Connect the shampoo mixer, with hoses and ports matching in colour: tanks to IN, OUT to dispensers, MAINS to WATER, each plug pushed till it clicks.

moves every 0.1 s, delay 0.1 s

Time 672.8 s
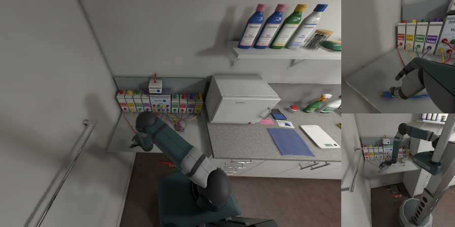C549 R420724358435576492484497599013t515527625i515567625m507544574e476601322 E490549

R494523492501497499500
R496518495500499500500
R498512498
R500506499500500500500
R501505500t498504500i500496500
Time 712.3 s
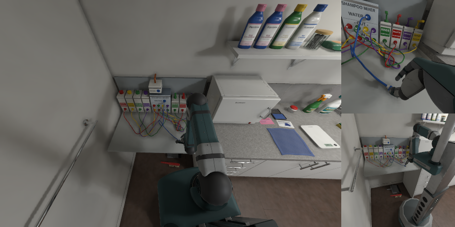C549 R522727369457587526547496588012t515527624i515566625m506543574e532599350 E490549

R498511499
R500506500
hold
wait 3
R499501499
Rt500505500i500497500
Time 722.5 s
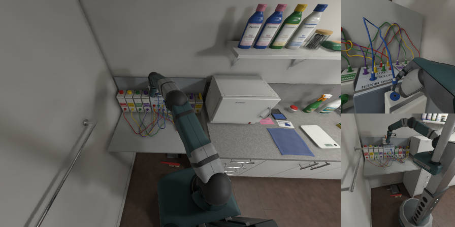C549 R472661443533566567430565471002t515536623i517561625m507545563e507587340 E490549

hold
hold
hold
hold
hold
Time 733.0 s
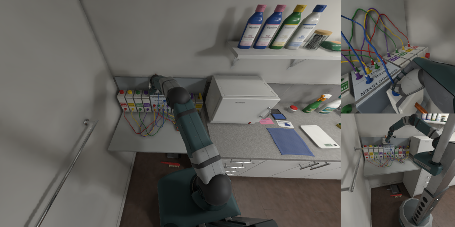C549 R472660446539568562413548502000t517536624i518554626m507544565e509581340 E490549

R505500519502501501500
R505499517t498517494m500501499
R506498516t500515494
R507498516t500513495i503482493
R507500516t500512496i503484494
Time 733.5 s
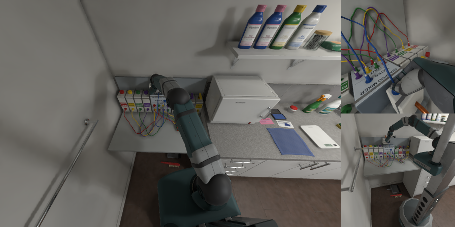C549 R472660447539568562412548502000t517538624i516555626m507545563e510582340 E490549

R506500516t500511496
R505499516i503485494
R506499515
R505499513i502484494
R503501504502499500500t497506498i500490496m500499503
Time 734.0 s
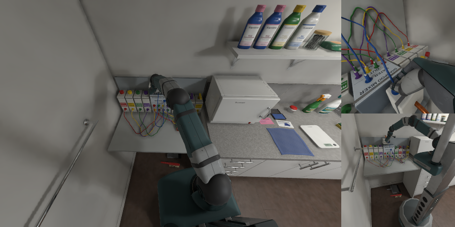C549 R472660447539568562412548502000t519538623i518555626m507545563e509583341 E490549

R501503494502498500500t496498500i498501499m500498507
R501503493t496492501i497509499m500499507
R501502495t497490501i498510499m500498505
R499501495500500500500i499510500m500500502
R498500496t500496500i500504500m500500502
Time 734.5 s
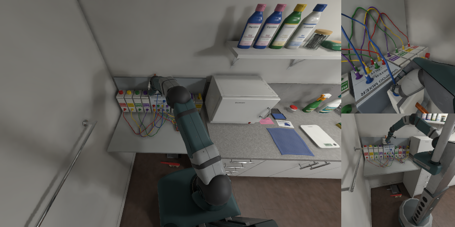C549 R471661443538567564412548502006t515532624i516562625m507543570e509578337 E490549

R499499497m500500502
Ri500499500
Rm499500502
R501500501m499500502
hold
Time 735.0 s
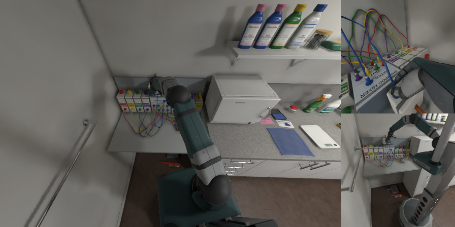C549 R471660442538567564412548501011t515528624i515566625m507543572e509577336 E490549

Rm500501501
R501500500m500501501
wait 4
R499499499
R498496498
R496492497500499500500
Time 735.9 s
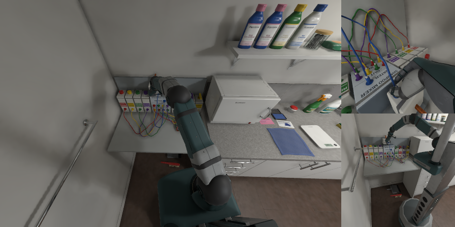C549 R471661442538567564412548501011t515528624i515566625m506544574e509577336 E490549

R494489496
R493488495500499500500
R495492497500499500500
hold
R500500500
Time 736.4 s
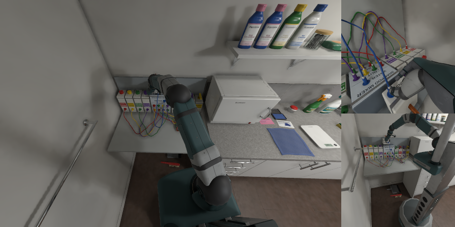C549 R468656441537567564412548500011t515528624i515566625m506544574e508575334 E490549

hold
hold
R503493497
R508485493501501501500
R518477484505501502500
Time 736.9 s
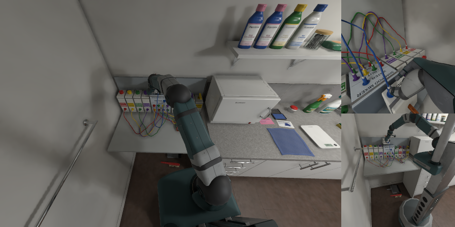C550 R469655440537567564412548500011t515528624i515566625m506544574e509574334 E490549

R526474474510502504500
R532476468513503505500
R535483468514503506500
R536490469514504506500
R536496469514504506500
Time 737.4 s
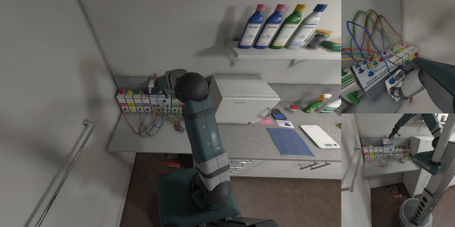C549 R481643429534558574409540511011t515528624i515566625m506544574e518553319 E490549

R537501469515504505500
R538505469515504505500
R539510470515505505500
R540515471514506504500
R541520473513506503500
